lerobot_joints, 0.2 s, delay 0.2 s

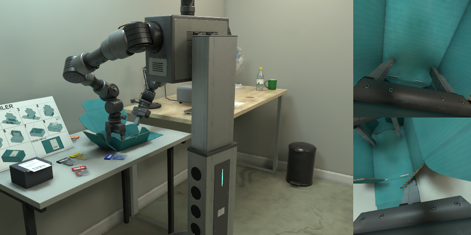R joints 65 17 -105 73 -37 7 45, 506 -18 53, -6 56 -83, 99 14 2, 0. L joints 69 22 -118 96 -56 -23 82, 409 174 15, 0 0 -100, -99 -17 0, 96. Torso joints 884. Base. Camera -986 1016 568, 71 -66 -25, -68 -74 0
{"right_j1.pos": 65.3, "right_j2.pos": 16.7, "right_j3.pos": -105.1, "right_j4.pos": 73.2, "right_j5.pos": -36.7, "right_j6.pos": 6.8, "right_j7.pos": 45.1, "right_grip.pos": 0, "left_j1.pos": 69.0, "left_j2.pos": 21.7, "left_j3.pos": -118.2, "left_j4.pos": 96.2, "left_j5.pos": -55.6, "left_j6.pos": -23.0, "left_j7.pos": 81.9, "left_grip.pos": 88, "t1.pos": 884.1, "forward.pos": 0.0, "left.pos": 0.0, "turn_left.pos": 0.0}

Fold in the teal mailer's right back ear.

{"right_j1.pos": 66.9, "right_j2.pos": 3.2, "right_j3.pos": -106.8, "right_j4.pos": 74.0, "right_j5.pos": -46.0, "right_j6.pos": -12.7, "right_j7.pos": 57.2, "right_grip.pos": 0, "left_j1.pos": 68.3, "left_j2.pos": 21.7, "left_j3.pos": -118.4, "left_j4.pos": 95.2, "left_j5.pos": -54.6, "left_j6.pos": -23.0, "left_j7.pos": 80.9, "left_grip.pos": 88, "t1.pos": 883.6, "forward.pos": 0.0, "left.pos": 0.0, "turn_left.pos": 0.0}
